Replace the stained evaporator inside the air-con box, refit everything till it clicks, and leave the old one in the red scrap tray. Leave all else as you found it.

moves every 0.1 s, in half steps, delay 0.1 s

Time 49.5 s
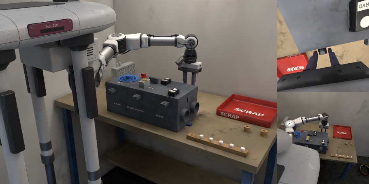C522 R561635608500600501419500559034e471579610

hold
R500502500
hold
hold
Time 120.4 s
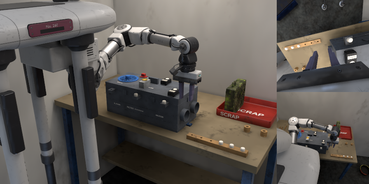C522 R550628543500600500419500559034e481568604

R568570453e577534462
R567570452e572536458
R567570452
R568570453
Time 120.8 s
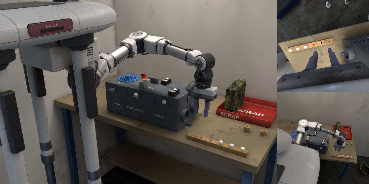C522 R565643532500600500419500559034e498575595

R566568454
R563564454e555538448
R551558463
R535550476
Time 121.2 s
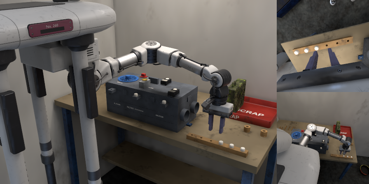C522 R579657523500600500419500559034e512584584

R521544488
R511540495
R505530496
R501516498
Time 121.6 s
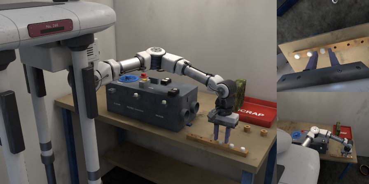C522 R583666520501600500419500559034e517590579

hold
hold
hold
R499502502
R499506502500500500466
